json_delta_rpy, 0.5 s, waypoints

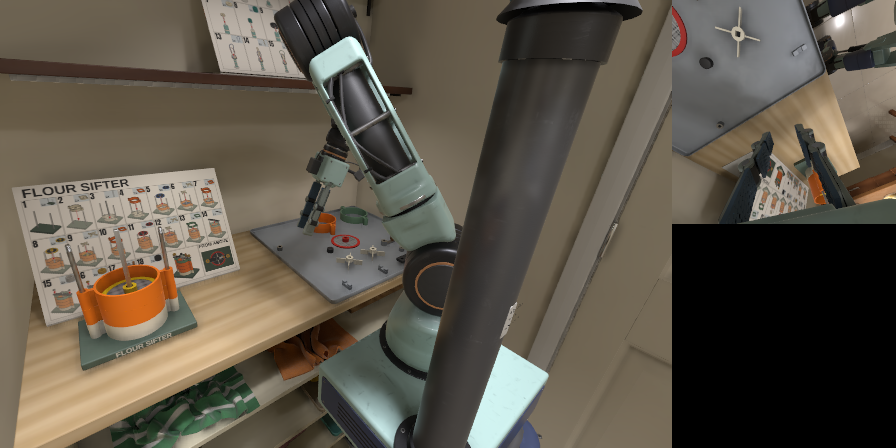R 451 -51 167, 7 37 -93, -96 29 5, 41. Base. Camera -167 374 499, 70 -59 -40, -63 -78 6

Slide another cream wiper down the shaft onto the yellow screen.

{"arm": {"position": {"x": -15.1, "y": -149.9, "z": -81.2}, "rotation": {"roll": 3.2, "pitch": -3.8, "yaw": 15.8}}, "base": {"forward": -0.1, "left": -0.1, "turn_left": 0.0}}
